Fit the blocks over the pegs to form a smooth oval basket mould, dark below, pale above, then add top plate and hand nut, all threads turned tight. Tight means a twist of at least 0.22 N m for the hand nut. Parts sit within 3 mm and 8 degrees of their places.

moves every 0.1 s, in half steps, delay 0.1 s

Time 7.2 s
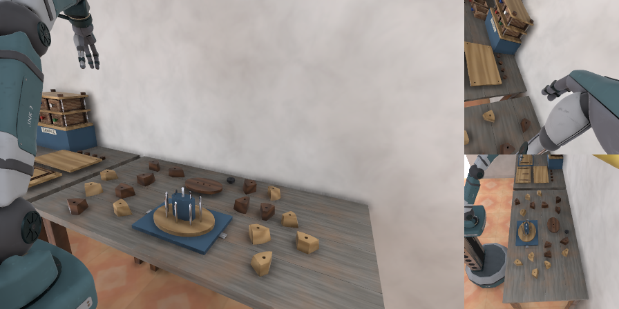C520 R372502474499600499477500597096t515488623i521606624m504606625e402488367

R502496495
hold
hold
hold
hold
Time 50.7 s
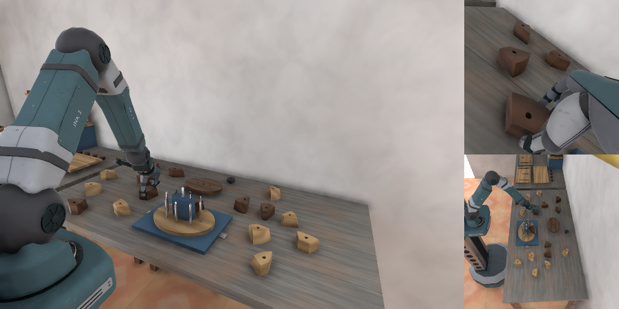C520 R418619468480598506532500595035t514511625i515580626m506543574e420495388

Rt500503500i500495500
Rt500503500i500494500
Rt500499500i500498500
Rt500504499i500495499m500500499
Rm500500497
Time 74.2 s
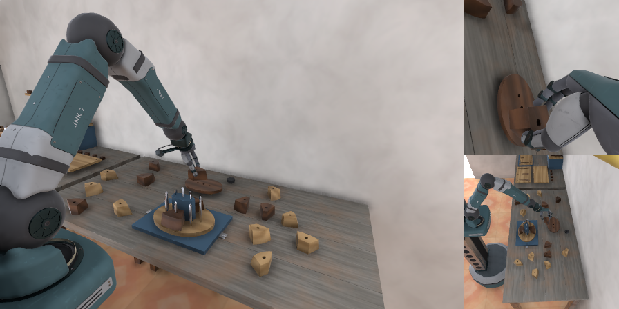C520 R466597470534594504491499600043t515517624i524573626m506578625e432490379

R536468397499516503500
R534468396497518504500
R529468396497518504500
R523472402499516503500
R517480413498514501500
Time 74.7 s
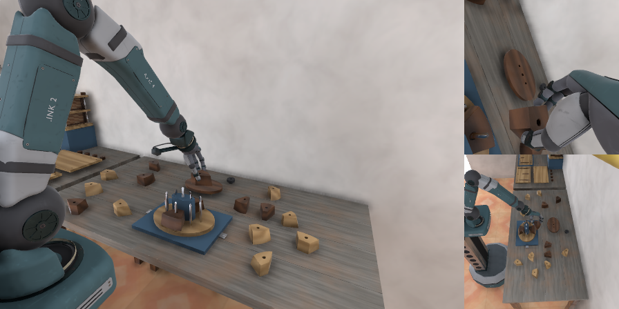C520 R473589443532595499507499600043t515517624i524573626m506578625e430479359

R514492429498512501500
R510506453498508501500
R506514472498506501500i498493498m501492498
R505516487
R503514496
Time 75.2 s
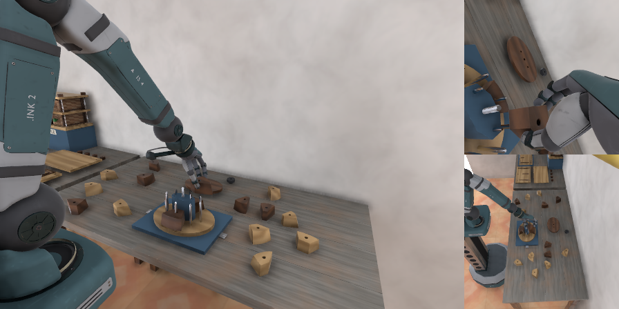C520 R475589429531595496515500599043t515517624i524573625m506578625e426476348

R502508499
hold
R500500500
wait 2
R500502500499498498500
R501506502500496496500
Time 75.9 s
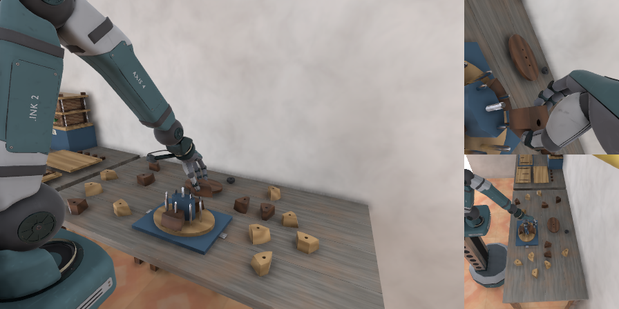C520 R475591429531595495515500599043t515517624i524573625m506578625e427476350

R501510502500496496500
R500512500
R500512500499498498500
R500510500
R499510498
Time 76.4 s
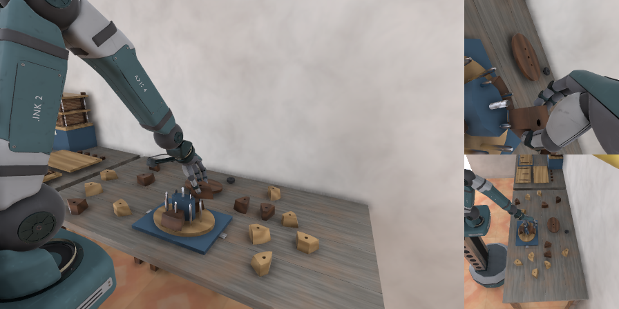C520 R476593429533594496512500599043t515517624i524573625m506578625e428477352

R499512498
R499512498
R500512500
R500510500
R500510500
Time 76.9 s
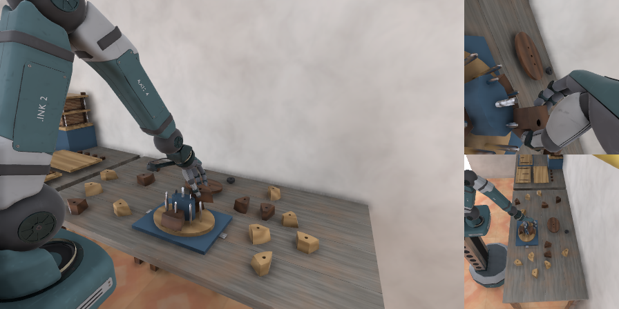C520 R476596429533594496512500599043t515517624i524573625m506578625e430478354

R500512500
R500512500
R500510500
R500510500
R500510500
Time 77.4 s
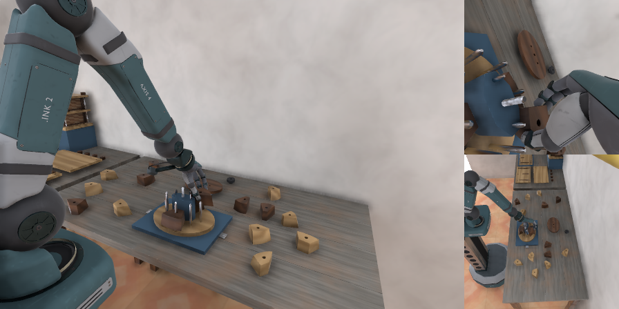C520 R476599429533594496512500599043t515517624i524573625m506578625e431478356

R500512500
R500512500
R500510500
R500510500501498497500
R497512499500496496500
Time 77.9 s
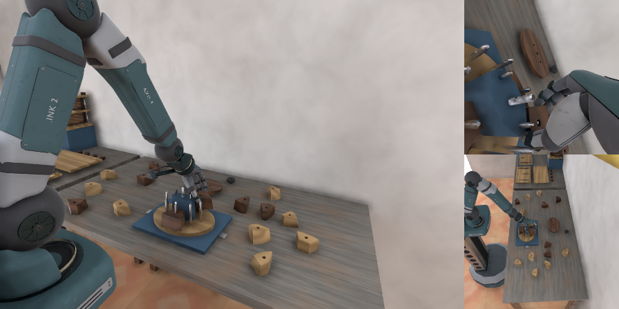C520 R476603429533594496512500599043t515517624i524573625m506578625e432480358

R497512499500494496500
R498510501500494496500
R498510501500494496500
R498506501500496496500
R497504499499498498500
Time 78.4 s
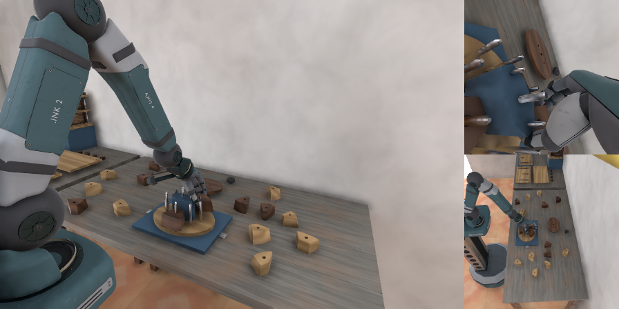C520 R475605429537593498507499600043t515517624i524573625m506577625e434481361

hold
R500500500
hold
Rt501509499i499496499m500495499
Rt500501500i500499500m500499500
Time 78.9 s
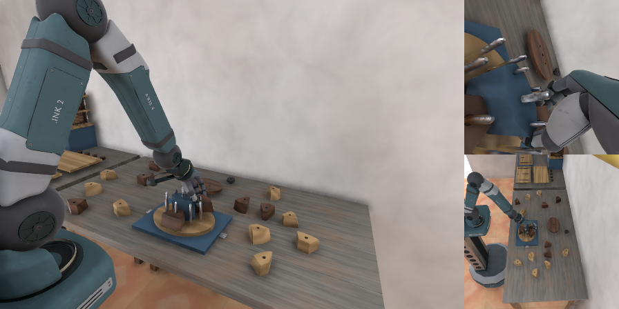C520 R475606429538592498506500600043t515517624i524573625m506578625e434481361

Rt500498500i500502500m500502500
Rt500496500i500504500m500504500
Ri500504500m500504500
Rm500502500
Rt500498500m500499500
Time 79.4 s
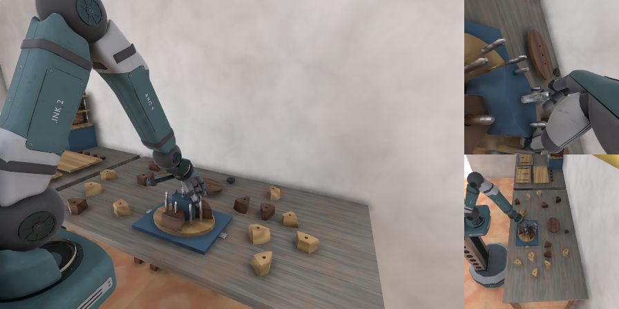C520 R475606429538592498506500600050t515514624i524577625m506582625e434481361

Rt500497500m500499500
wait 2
R499498498t500497500
R499492498t500496500
R500480500
R500464500
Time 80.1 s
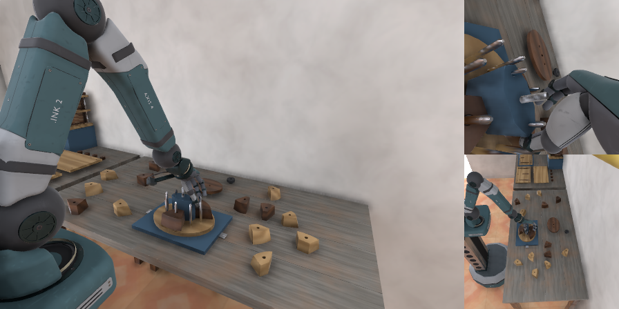C520 R475605429538593498506500600052t516512624i524577625m506581625e433480361

R500450500
R500444500
R500448500t499500500i500502500
R500460500t500502500i500503500
R502474499m501500500
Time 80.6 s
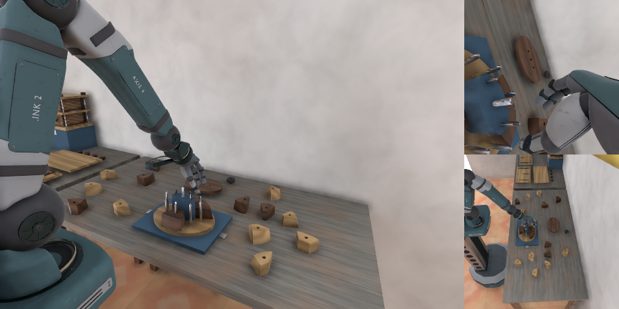C520 R475592429538592498506499600054t515510624i524578625m506581625e428477351

Rt500502500
R501498502
Rt500501500
R500500500
R496498502t500490500i500512500m500511500
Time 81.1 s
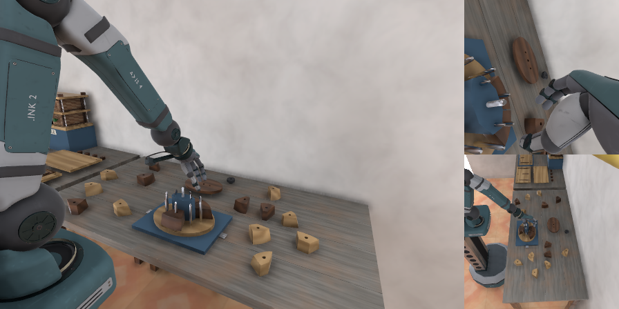C520 R475590429538592498506500600053t515512624i524580625m507581625e426476349

R487494509501500502500t500488500i500513500m500512500
R471490519503500505500t500490500
R455486527504500509500
R437488535506498513500
R419494544508498516500
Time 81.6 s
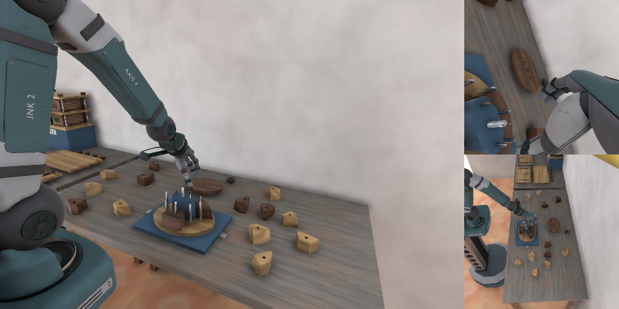C520 R468587434533594501506497600077t515501625i524593625m507593625e425476348

R409502545507498519500
R402512542506500521500
R398520537506500521500
R394524534506498521500
R393526528505498520500
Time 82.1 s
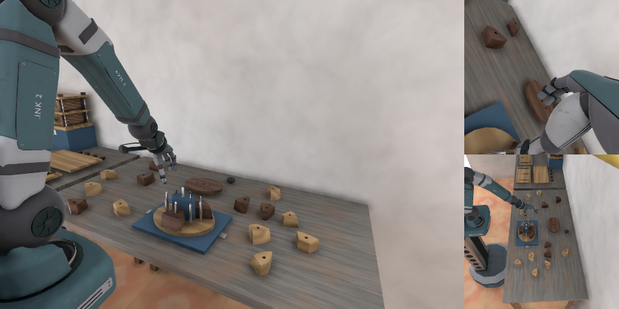C520 R443590444516598506506493600077t515500625i524593625m507593625e422476352

R393528522503498521500
R390528516502498521500
R390528512502498521500
R391528505502498521500
R391526500502498521500
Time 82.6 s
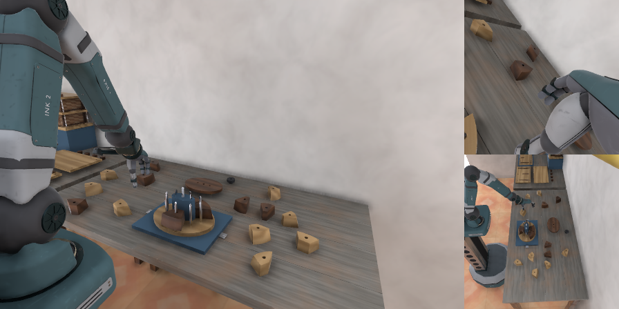C520 R415597449498600509505491599077t515500625i524593625m507593625e418478360

R388526495499498521500
R390528490497498521500
R392528484497498521500
R392528480496498520500
R395526476495498521500
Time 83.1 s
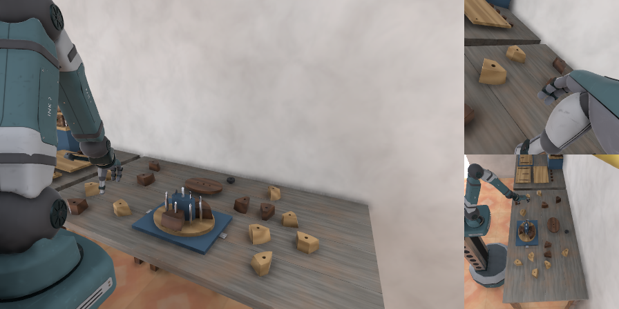C520 R387605447479598507505494600077t515500625i524593625m507593625e410481367

R402528473494498519500
R417528472495498516500
R435526476497498513500
R456522484497498508500
R475518490
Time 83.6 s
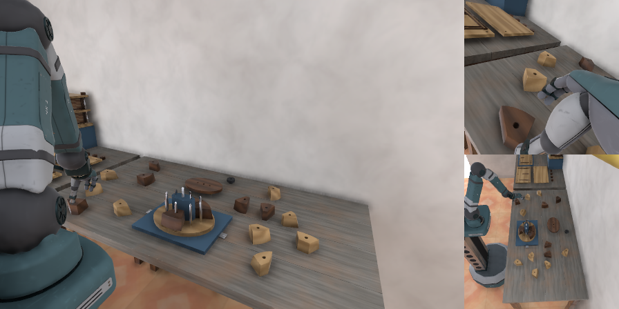C520 R365612440466594502504499600077t515500625i524593625m507593625e401485372

R490512494499500503500
R496504497
hold
hold
hold
R500506500t500504500i500493500m500495500
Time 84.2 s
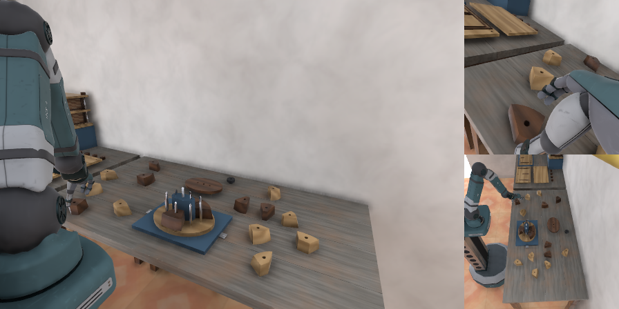C520 R363614439465594502504500600077t515500625i524593625m507593625e399487374

R500514500
R500522500t500504500i500494500m500495500
R502528499t500504500i500494500m500495500
R502526499t500504500i500494500m500495500
R501518502t500504500i500494500m500495500
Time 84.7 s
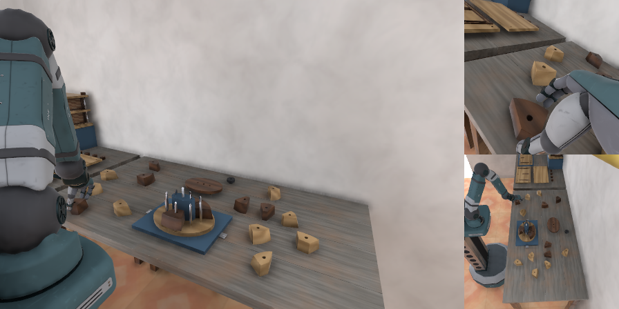C520 R363619439465594501504500600064t515506625i524584625m507586625e398489377

R500508500t500504500i500495500m500495500
Rt500504500i500495500m500495500
Rt500504500i500495500m500495500
Rt500504500i500495500m500495500
Rt500504500i500495500m500495500
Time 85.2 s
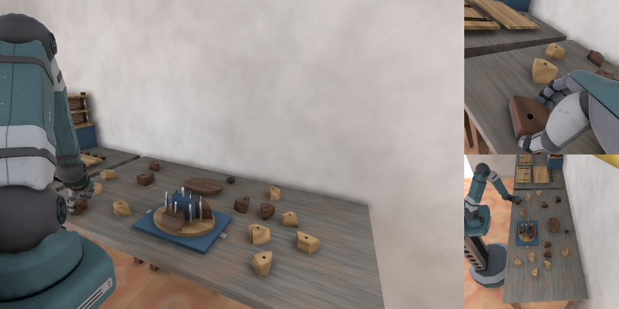C520 R363620439465594501504500600051t515511625i524576625m507578625e397491379

Rt500499500i500501500m500495500
Rt500502500i499500500m500499500
Rt500507500i499498500m500499499
Rt500511499i499496500m500498499
Rt500509499m500497499
Rt501509499i500495499m500495499
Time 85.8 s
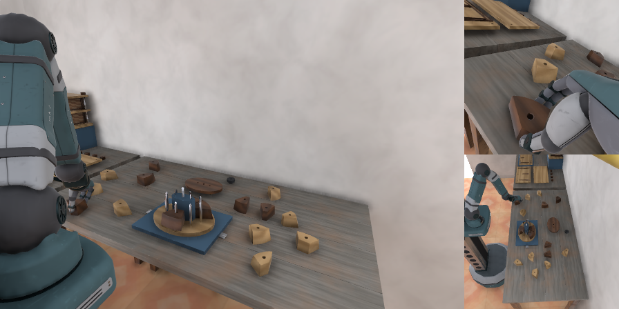C520 R363620439465594502504500600048t515513625i524576626m507576625e397491379

hold
hold
R500500500500496496500
R498500501500490491500
R496500502501482484500
R496500502501476479500
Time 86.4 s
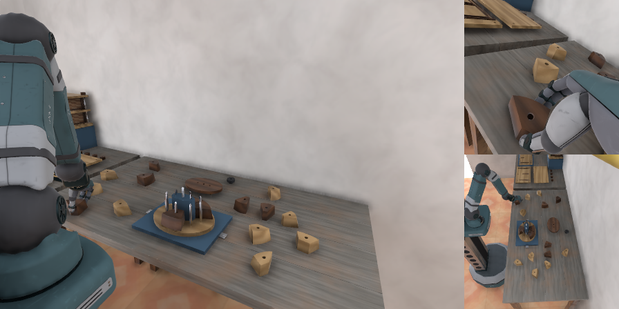C520 R363620439468595500500500600048t515512624i524575625m507576625e397491379

R496500502502472477500
R496500500502470477500
R495500498505470478500
R495500498505470479500
R495500498505470479500
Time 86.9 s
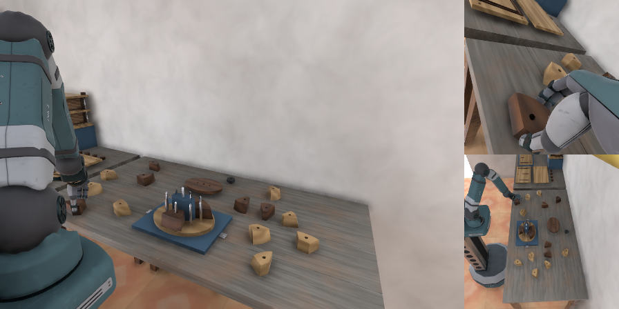C520 R363620439488599497475500597048t516512624i524575625m507575625e396490378

R496502500508470480500
R497502499508470480500
R496502497511470481500
R496502496511468481500
R496502496511470481500
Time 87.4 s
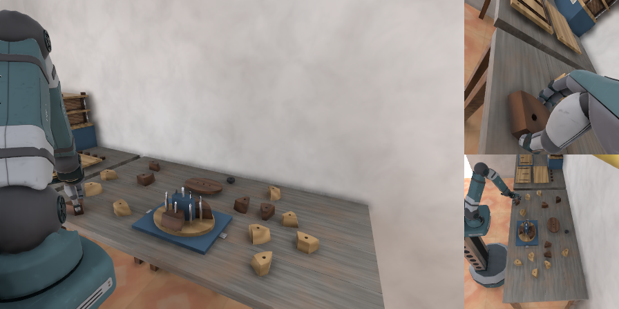C520 R363620440506600504449499586048t516512624i524575625m507575625e395490377

R498502496512472483500
R498502496513474485500
R498502496510482488500
R499502498505488493500
hold
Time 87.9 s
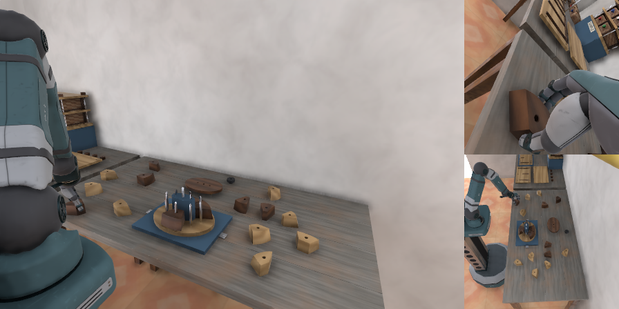C520 R362620439517597518430500571048t516512624i524576625m507575625e394490377

hold
Rt499508500m500497500
Rt500504500i500498500m500499500
Rt500499500i500501500m500501500
Rt500498500i500503500m500503500
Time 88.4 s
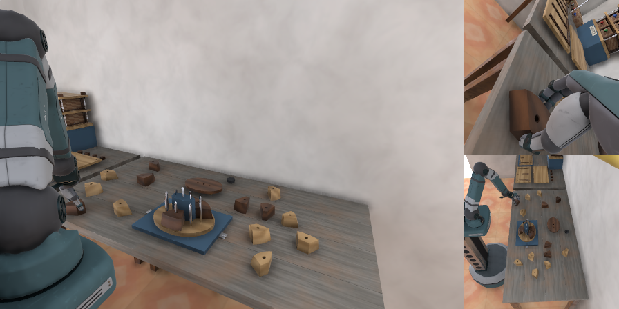C520 R362621439518596519428500569048t515512625i524576625m507575626e394490377

Rt500496500i500505500m500505500
Rt500494500i500508500m500509500
Rt500497500i500506500
Rt500501500
hold
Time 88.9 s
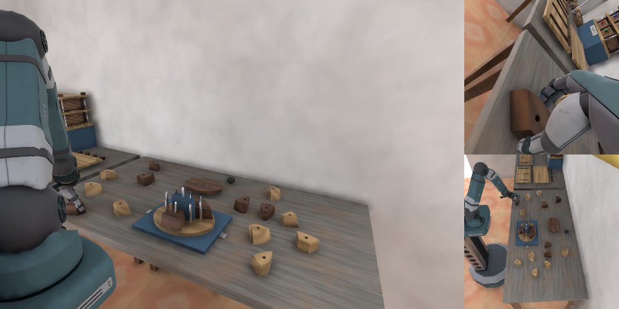C520 R362621439518596519428500569063t515507625i524584625m507584626e394490377

hold
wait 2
R500492500t500494500i500506500m500506500
R500486500499502503500
R502482499498508505500
R503480501495514509500
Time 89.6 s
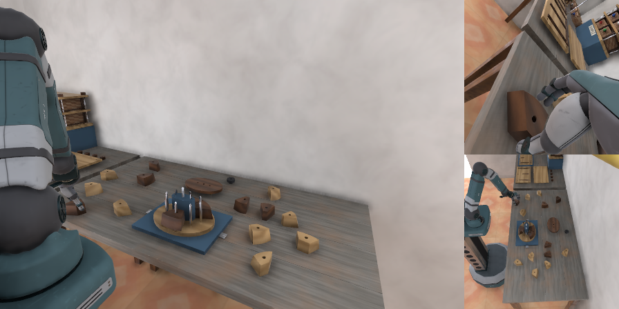C520 R362619439518597518429500570071t515504625i524590625m507590626e394489376

R503480501492524515500
R503482501489534523500
R504488500486540527500
R504492500486544529500
R504496500486544531500
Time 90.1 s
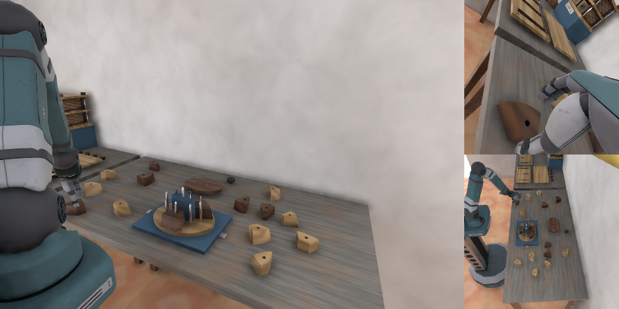C520 R362615439502600506452496587073t515503625i524590625m507591625e397487373

R506496499486544531500
R506496499486538527500
R504498500488532521500
R504500500493524517500
R504500498496514511500
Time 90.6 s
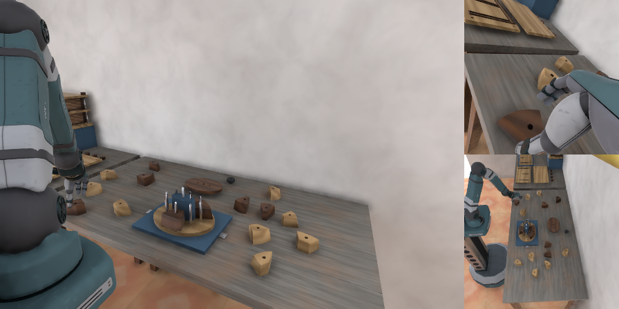C520 R362614438478598498486499599073t515503625i524590625m507591625e399486372

R502498499498506505500
hold
R501500502500500500500
hold
Rt500504500i500494500m500495500
R500506500
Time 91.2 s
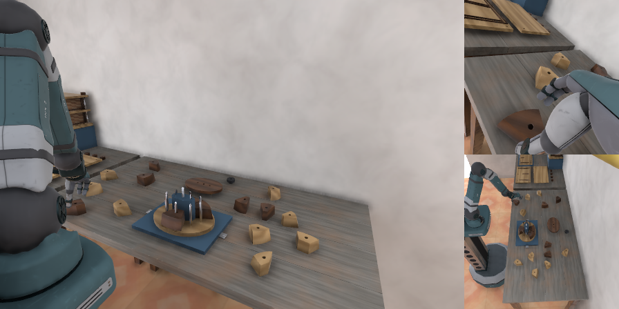C520 R363614438475597498491500600073t515503625i524590625m507591625e399486372

R499512498t500504500i500494500m500495500
R500520500t500504500i500494500m500495500
R500524500t499504500i500495500m500495500
R500522500t499504500i500495500m500495500
R500516500t500504500i500495500m500495500
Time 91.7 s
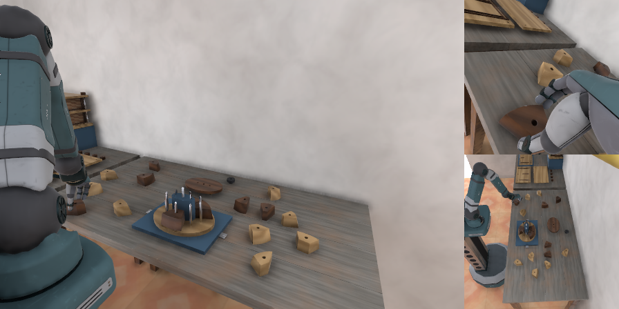C520 R363618438475597498491500600057t515509625i524581625m507582626e398488375

Rt500504500i500495500m500495500
R500502500t500504500i500495500m500495500
Rt500504500i500495500m500494500
Rt500499500i499500500m500494500
Rt500504500i499499500m500499500
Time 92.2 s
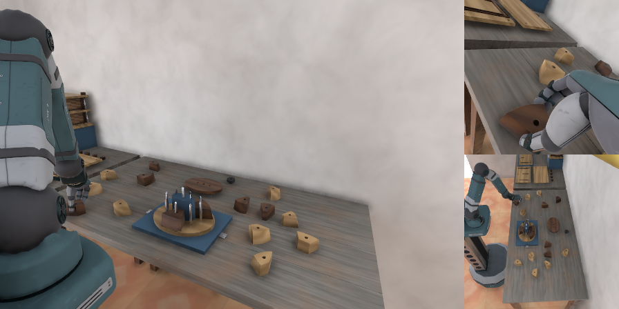C520 R363620438475597498491500600047t515513625i524575625m507575626e397490377

Rt501511499i499496500m500498499
Rt501517498i499492499m500496498
Rt501516498m500494498
Rt501517497i499489498m500492498
hold
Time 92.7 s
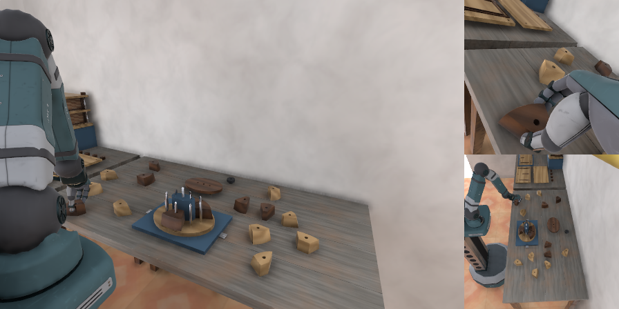C520 R363620438475597498491500600045t515515624i524575626m506574625e397490377

hold
R504494500498498496500
R513488503498494492500
R527478509496488484500
R542470513495480476500
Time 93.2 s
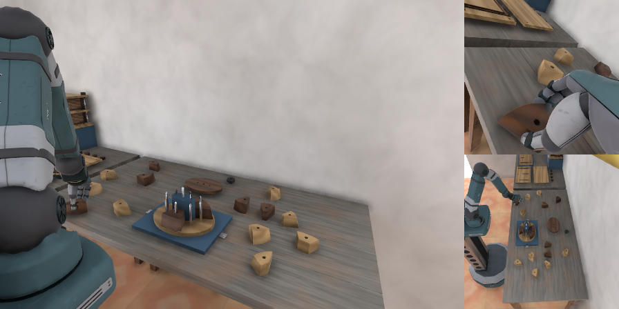C520 R365618439479598496488501599043t515515624i525575626m506573625e398489376

R559462515492472466500
R571458516488464461500
R579458515485460461500
R582460513484456463500
R584462508480454465500
